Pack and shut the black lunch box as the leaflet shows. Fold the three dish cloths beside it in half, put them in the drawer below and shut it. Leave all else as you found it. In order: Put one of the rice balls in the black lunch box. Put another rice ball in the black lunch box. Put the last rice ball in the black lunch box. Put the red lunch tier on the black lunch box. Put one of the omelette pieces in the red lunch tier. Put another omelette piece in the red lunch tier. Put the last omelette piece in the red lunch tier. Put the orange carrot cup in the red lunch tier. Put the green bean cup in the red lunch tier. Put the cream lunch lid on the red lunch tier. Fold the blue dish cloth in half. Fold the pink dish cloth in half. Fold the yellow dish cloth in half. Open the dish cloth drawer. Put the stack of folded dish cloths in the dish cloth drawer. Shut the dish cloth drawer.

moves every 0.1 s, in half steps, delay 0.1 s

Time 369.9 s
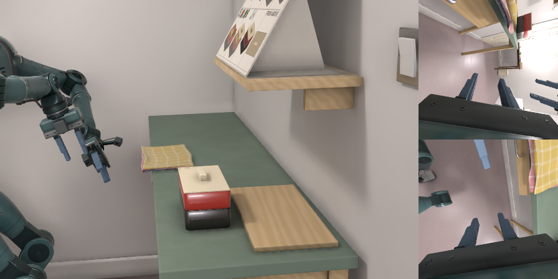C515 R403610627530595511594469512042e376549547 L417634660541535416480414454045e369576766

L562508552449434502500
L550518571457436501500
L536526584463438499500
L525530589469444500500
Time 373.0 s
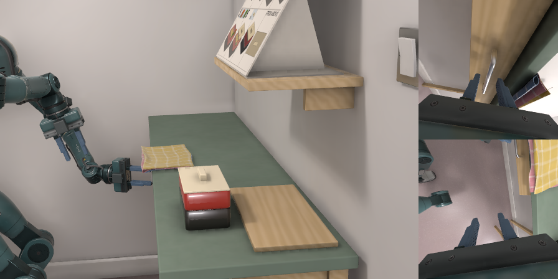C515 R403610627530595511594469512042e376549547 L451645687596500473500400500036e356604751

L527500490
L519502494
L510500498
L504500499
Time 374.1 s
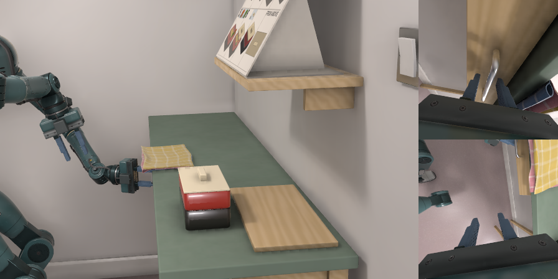C515 R403610627530595511594469512042e376549547 L456645686596500473500400500036e360604746

hold
hold
L500500500500500500464
hold
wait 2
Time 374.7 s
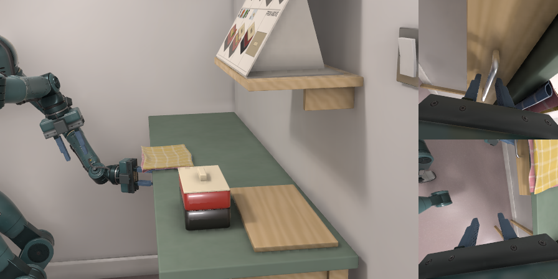C515 R403610627530595511594469512042e376549547 L456645686596500473500400500028e360604746

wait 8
L502498500
hold
hold
L496498499
L489496498
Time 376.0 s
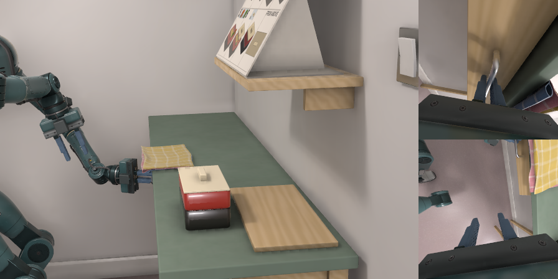C515 R403610627530595511594469512042e376549547 L456646686596500473500400500010e360604746

L479496496
L468496494
L460496494
L458496492
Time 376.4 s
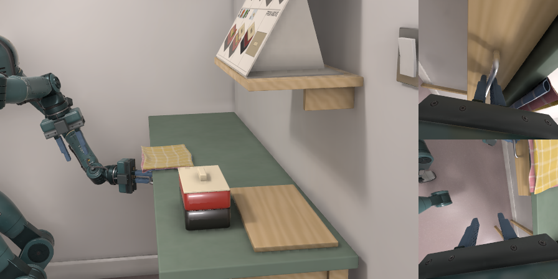C515 R403610627530595511594469512042e376549547 L453646686596500473500400500010e358605748

L460496494
L464496495e487502515
L464496495e489502515
L464496495e486504513
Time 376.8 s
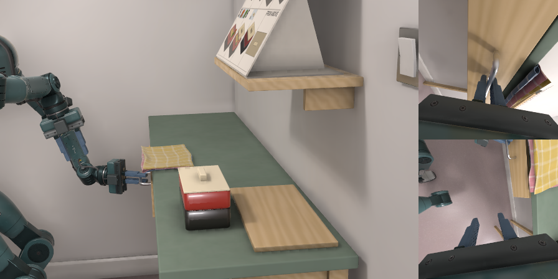C515 R403610627530595511594469512042e376549547 L445646685596500473500400500010e354606751

L464496495e484506513
L462496496e484504511
L464496495
L464496495
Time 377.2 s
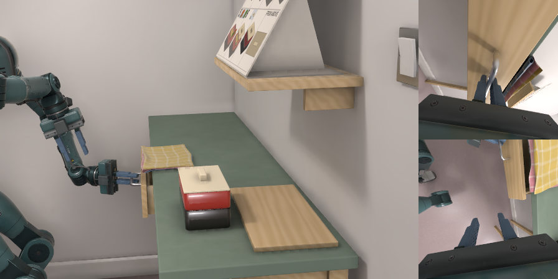C515 R403610627530595511594469512042e376549547 L437646684596500473500400500010e351607754

L464496495
L462494496
L464494495
L464494495
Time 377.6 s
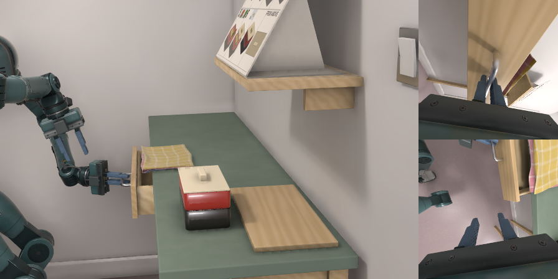C515 R403610627530595511594469512042e376549547 L430646683596500473500400500010e347608756

L464494495
L464494495
L464494495
L464494495
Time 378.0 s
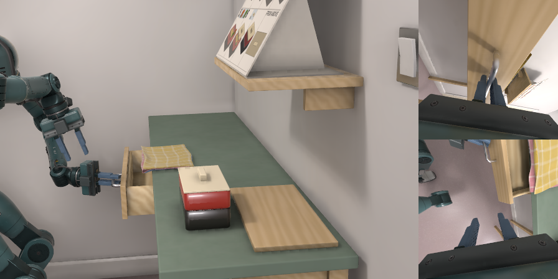C515 R403610627530595511594469512042e376549547 L423646682596501473500400500010e344609757

L464494495e489502508
L464494495e491502506
L464494495e489502506
L464494495
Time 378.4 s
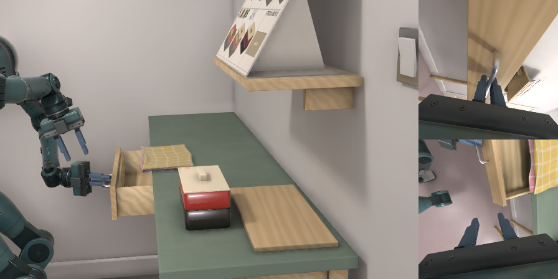C515 R403610627530595511594469512042e376549547 L415646681596501473500400500010e341610759

L467494497
L471494498
L477494499
L485494499
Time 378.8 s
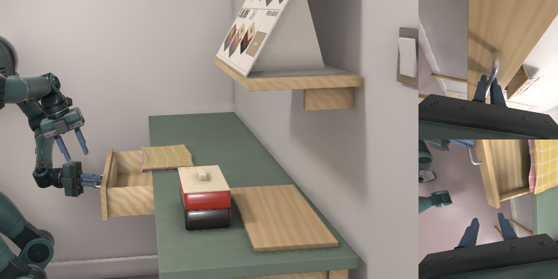C515 R403610627530595511594469512042e376549547 L409646680596501473500400500010e338611759

L492494500
hold
hold
hold
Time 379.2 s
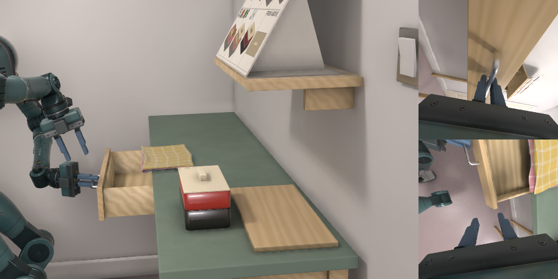C515 R403610627530595511594469512042e376549547 L407646680596500473500400500010e337611759

L500494500500500498504
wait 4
L498494498500510500500
L497494496500520500500
L492492493500528498500
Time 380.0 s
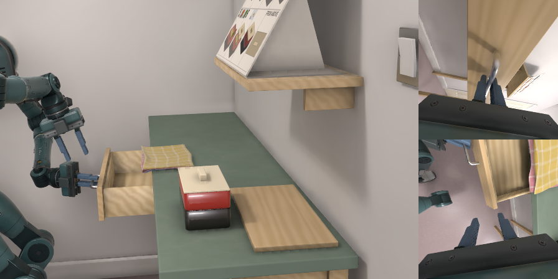C515 R403610627530595511594469512042e376549547 L407646680595501469501400500010e337611760

L488492492500532498500
L480494492500532500500
L476494491500530500500
L474492491500526498500
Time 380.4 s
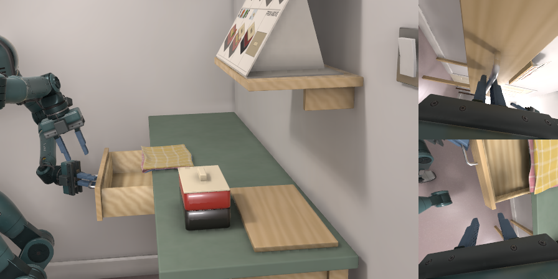C515 R403610627530595511594469512042e376549547 L404646678586501449501400500010e340606766

L474492493500522498500
L476494495500516498500
L481494496500512498500
L487494497
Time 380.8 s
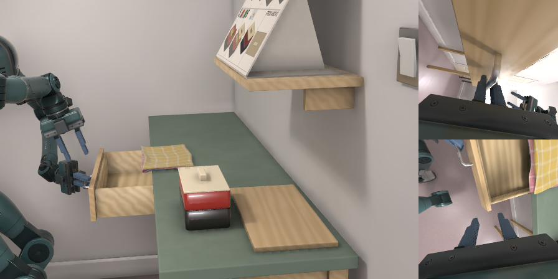C515 R403610627530595511594469512042e376549547 L399646677578500438500400500010e341602770

hold
hold
hold
L489494498498502500500
L481492496498504500500
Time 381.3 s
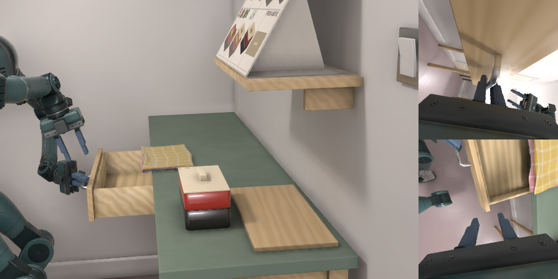C515 R403610627530595511594469512042e376549547 L398646677577500437500400500010e341602771

L477492497e501494506
L477492497500502498500
L483492497
L485492497
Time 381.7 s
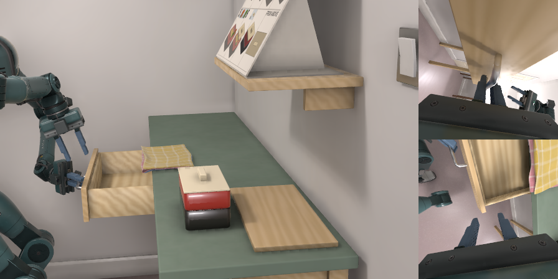C515 R403610627530595511594469512042e376549547 L394646676576501435501400500010e341601771

L491492498
hold
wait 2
R496500503502500502500
R492502510505500505500
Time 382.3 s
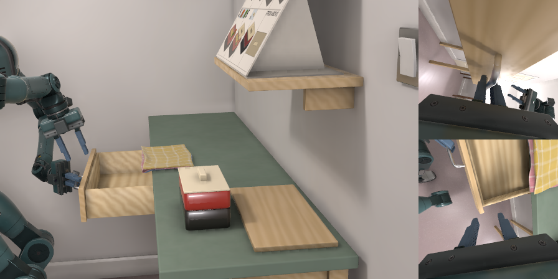C515 R403610627530595511594469512042e376549547 L393646676576501435501400500010e340601771

R486506519510502508500
R480508531517502513500
R472508541522504518500
R465508550527506523500e507500505
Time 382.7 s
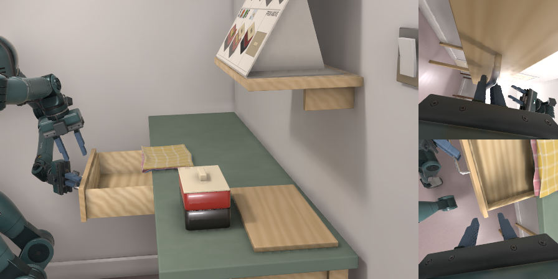C515 R401611631524596517596474509042e376550547 L393646676576501435501400500010e340601771

R457504560532510528500
R455496569538512533500
R452490575543516538500
R456480583545520542500e507512505
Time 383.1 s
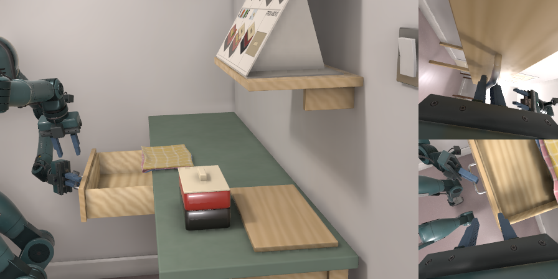C515 R392612643506592538600494499042e378551548 L393646676576501435501400500010e340602772

R461468586548524545500e510506508
R469456586551530551500e508510507
R483446583552536555500e508514509
R502436579553542556500e508516509
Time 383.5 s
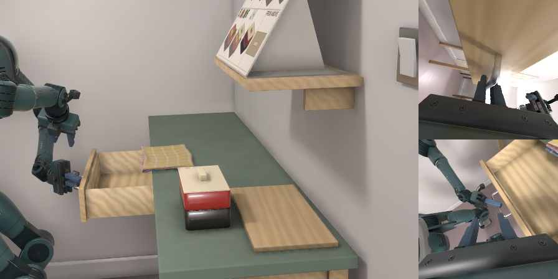C515 R384605661487573568594531485042e380553550 L393646676576501435501400500010e340601771

R521432573551548559500e508520509
R543432560549554561500e506522509
R563438548549556561500e508518509
R581450534546558554500
